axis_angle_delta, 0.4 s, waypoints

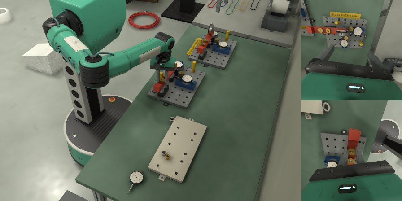R 503 -57 124, 0 0 -100, -92 -39 0, 25. L 551 502 273, 0 0 -100, 0 100 0, 110. Base. Camera 1019 -974 1028, -38 60 -71, 85 53 0

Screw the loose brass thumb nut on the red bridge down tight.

right position: 0.0 0.0 0.2; rotation: 0.05 -0.18 0.98 0.1; gripper: 3.5
left position: 0.0 0.0 0.0
base: 0.0 0.0 0.0
